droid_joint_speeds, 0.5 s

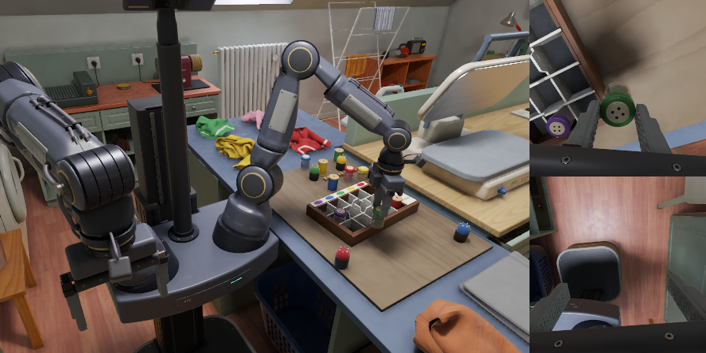R joints 6 1 17 97 -20 86 13, 371 -247 1136, 0 0 -100, 0 -100 0, 110. L joints 35 -1 -11 108 -16 59 24, 265 481 1001, 1 -1 -100, 90 -44 1, 39. Torso joints 514. Base. Camera 813 -304 1598, -71 49 -50, 55 84 4

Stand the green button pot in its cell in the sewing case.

[0.00, 0.00, 0.00, 0.00, 0.00, 0.00, 0.00, 0.00, 0.31, -0.05, -0.42, -0.08, 0.21, -0.03, -0.84, 0.70, 0.000, 0.000, 0.000, 0.000]
